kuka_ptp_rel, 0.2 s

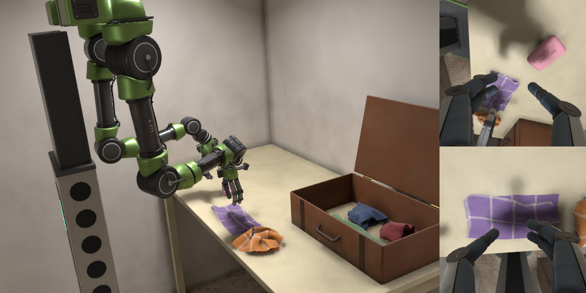R joints -21 -2 98 36 -80 107, 438 -24 89, 6 -2 -100, 1 -100 2, 46, tips 0 -32 146, 12 31 147, -12 31 147. L joints 0 -12 112 4 -60 -163, 459 175 122, 1 -26 -97, 98 20 -4, 50, tips 0 34 146, 12 -33 147, -12 -33 147. Torso joints 731. Base. Camera -218 -1438 815, 38 87 -31, 90 -43 -9

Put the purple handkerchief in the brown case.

R: PTP_REL {A1 0.05, A2 -0.02, A3 -0.04, A4 0.22, A5 0.06, A6 0.03}
R: GRIP(45.7)
L: PTP_REL {A1 -0.05, A2 -0.08, A3 0.13, A4 -0.04, A5 -0.03, A6 0.06}
L: GRIP(50.7)
